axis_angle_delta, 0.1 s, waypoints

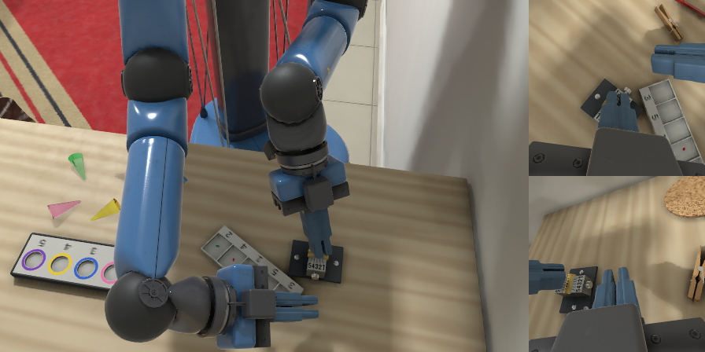R 690 -261 49, 23 82 -52, 88 -40 -24, 6. L 624 -200 61, 58 -6 -81, -12 -99 -1, 2. Camera 840 -395 635, -51 25 -82, 45 89 0

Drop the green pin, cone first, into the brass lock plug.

right position: 0.1 0.0 0.0; rotation: -0.22 -0.90 0.38 0.9; gripper: 0.8
left position: 0.1 0.0 -0.2; rotation: -0.69 0.67 0.28 0.9; gripper: 0.5
